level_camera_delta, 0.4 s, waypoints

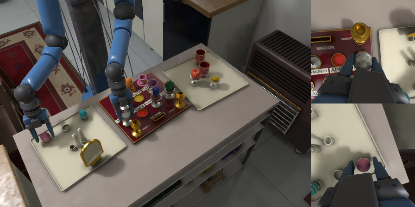R -520 988 642, 13 94 -32, -92 0 -40, 57. L -156 958 729, 14 94 -31, -92 0 -40, 51. Base. Camera 1029, -2 77 64, 100 2 0

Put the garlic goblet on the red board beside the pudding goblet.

R500504501501499499478 L500502501499499500519 B500500500
